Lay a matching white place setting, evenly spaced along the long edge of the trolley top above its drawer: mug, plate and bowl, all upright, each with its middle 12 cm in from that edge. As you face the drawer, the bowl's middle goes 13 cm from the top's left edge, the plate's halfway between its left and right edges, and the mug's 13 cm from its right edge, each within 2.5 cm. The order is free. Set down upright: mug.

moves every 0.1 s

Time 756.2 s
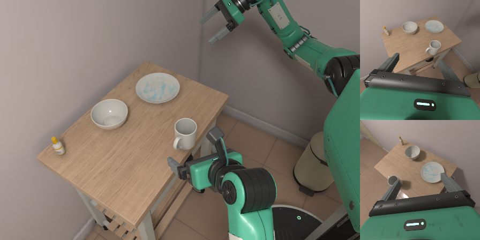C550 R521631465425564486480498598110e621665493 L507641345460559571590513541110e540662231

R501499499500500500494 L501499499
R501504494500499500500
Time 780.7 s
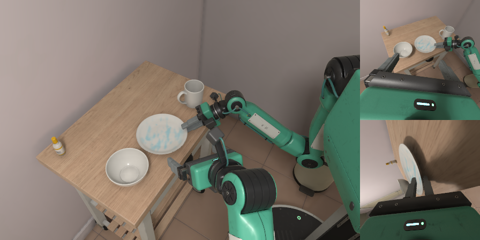C550 R503708419415550483549586510019e628725402 L507641345460559571590513541110e539662232

hold
R511496502
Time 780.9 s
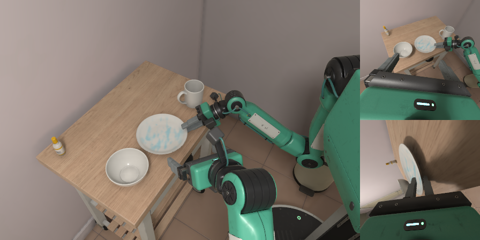C550 R503708419415550483549586510019e628725402 L507641345460559571590513541110e539662232

R520490504
R523477504
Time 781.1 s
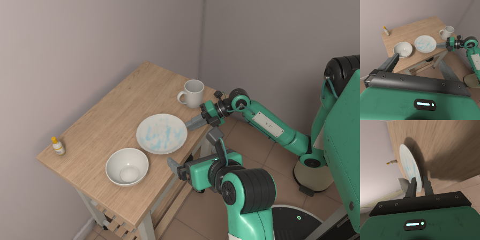C550 R508706420415550483549586510019e631724402 L507641345460559571590513541110e539662232

R518464503500500500540
R506453501500500500540
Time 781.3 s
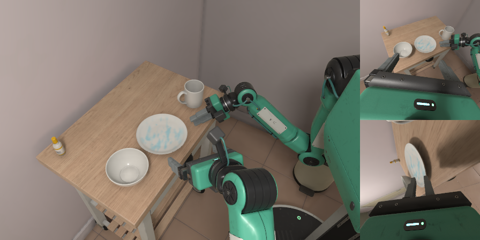C550 R512697421415551483550586510032e630724404 L507641345460559571590513541110e539662232

R494448499500500500540
R488447498500500500540
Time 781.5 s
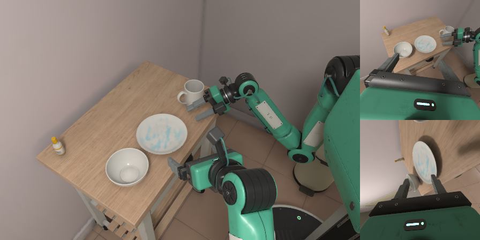C550 R510686420415550483549586510070e621725408 L507641345460559570590513541110e539662232

R488452498500500500540
R491462498500500500529
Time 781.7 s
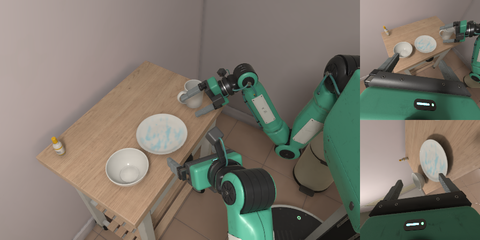C550 R507679420415550483550586510099e609724412 L507641345460559570590513541110e539662232

R494475498
R498487499
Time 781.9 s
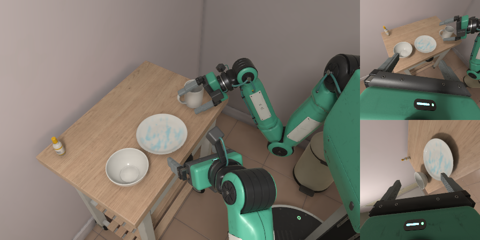C550 R506672420415551484550586510110e602722414 L507641345460559571590513541110e539662232

hold
hold
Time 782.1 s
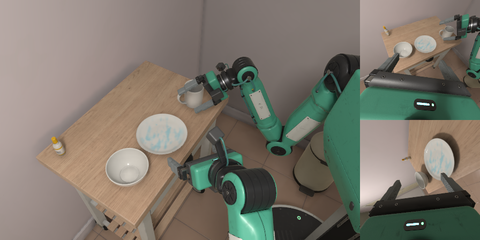C550 R506672420415551484550586510110e601722414 L507641345460559571590513541110e539662232

hold
hold
